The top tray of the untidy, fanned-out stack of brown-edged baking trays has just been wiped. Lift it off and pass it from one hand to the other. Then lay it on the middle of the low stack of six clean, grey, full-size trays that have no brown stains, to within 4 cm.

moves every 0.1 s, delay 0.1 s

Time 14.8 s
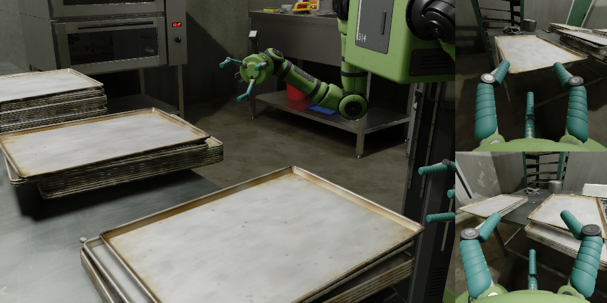C521 R506564551454503411422450538102e595592595 L584585421402505483483446582098e653575500

hold
hold
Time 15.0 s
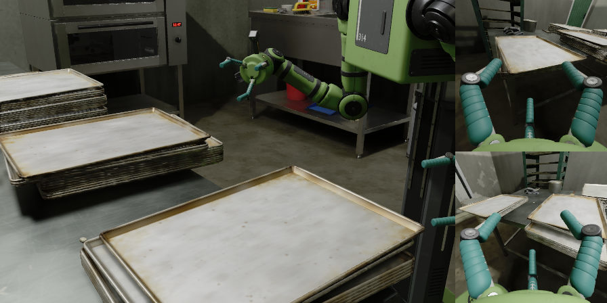C521 R506564550454503411422450538102e595592595 L584585421402505483483446582102e653575500

hold
hold
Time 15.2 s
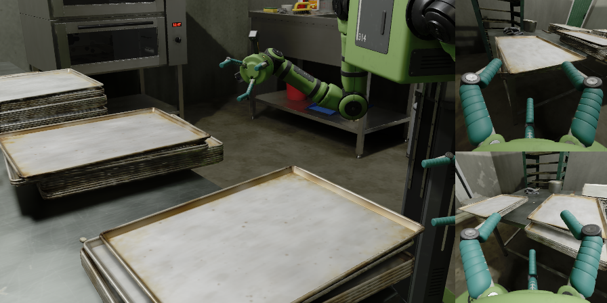C521 R506564550454503411422450538102e595592595 L584584421402505483483446582102e653575500

hold
hold
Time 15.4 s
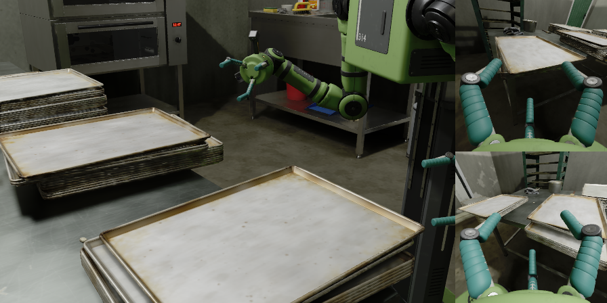C521 R506564550454503411422450538102e595592595 L584584421402505483483446582102e653575500

hold
hold
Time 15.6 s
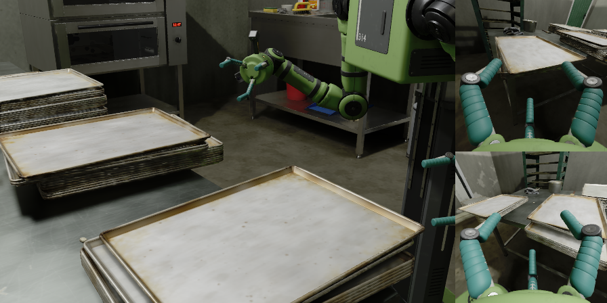C521 R506564550454503411422450538102e595592595 L584584421402505483483446582102e653575500

done
